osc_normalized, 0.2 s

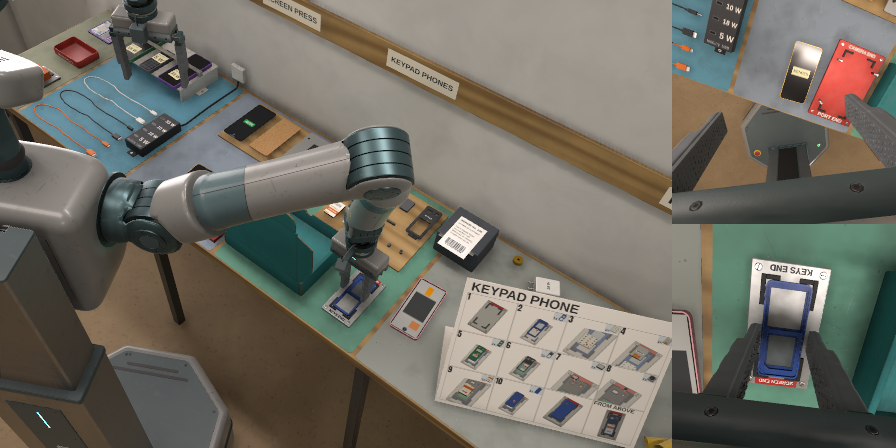R 227 -604 39, 0 0 -100, 50 87 0, 49. L 518 -67 348, 0 0 -100, 0 -100 0, 128. Base. Camera -593 -632 1279, 63 7 -77, 16 -99 5

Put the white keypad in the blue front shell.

[0.128, -0.002, 0.109, 0.010, 0.006, -0.269, 0.23, 0.000, 0.000, 0.000, 0.000, 0.000, 0.000, -1.00, 0.000, 0.000, 0.000]
